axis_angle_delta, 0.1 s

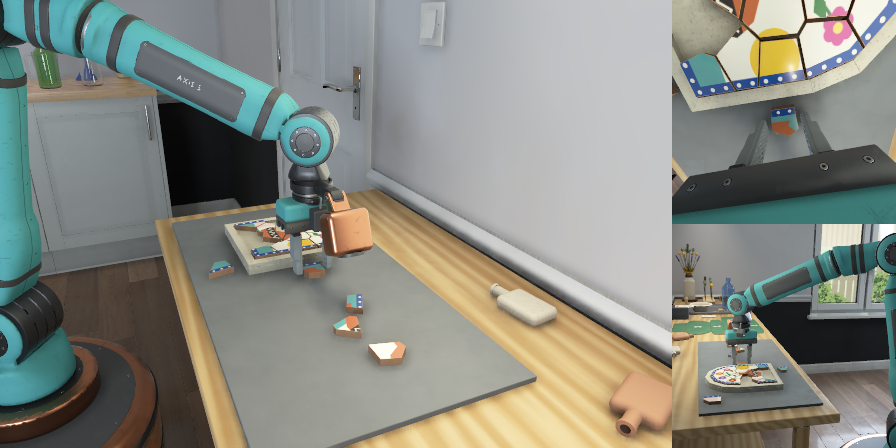R 405 -516 810, 0 0 -100, 93 -36 0, 45. Camera -158 -1074 1204, 69 62 -38, 67 -75 0

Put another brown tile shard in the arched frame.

position: 0.0 0.0 -0.2; rotation: -0.79 -0.61 0.00 0.4; gripper: 3.0
